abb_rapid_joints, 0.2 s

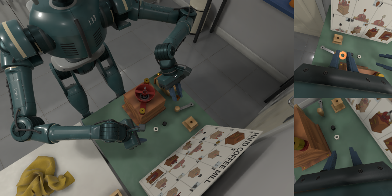R joints 67 23 -68 83 -99 67 -24, 541 12 74, 14 55 -82, 97 -24 0, 40. L joints 79 54 -72 119 -123 86 64, 510 219 167, 56 2 -83, 4 -100 0, 22. Torso joints 340. Base. Camera 731 -138 849, -37 31 -87, 58 81 4
T_ROB_R: MoveAbsJ [66.6,22.9,-67.7,82.8,-99.5,66.9,-23.9], vmax, fine, tool0;
T_ROB_R: g_MoveTo 40.3;
T_ROB_L: MoveAbsJ [78.8,54.3,-72.0,119.1,-122.7,86.0,64.1], vmax, fine, tool0;
T_ROB_L: g_MoveTo 21.9;
Set_torso [339.9];
Set_base [0.0,0.0,0.0];

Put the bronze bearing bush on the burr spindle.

T_ROB_R: MoveAbsJ [67.9,11.9,-68.0,66.5,-91.0,71.0,-47.4], vmax, fine, tool0;
T_ROB_L: MoveAbsJ [84.6,49.2,-71.0,125.0,-117.8,95.3,73.0], vmax, fine, tool0;
T_ROB_L: g_MoveTo 0.0;
Set_torso [337.9];
Set_base [0.1,0.0,0.0];
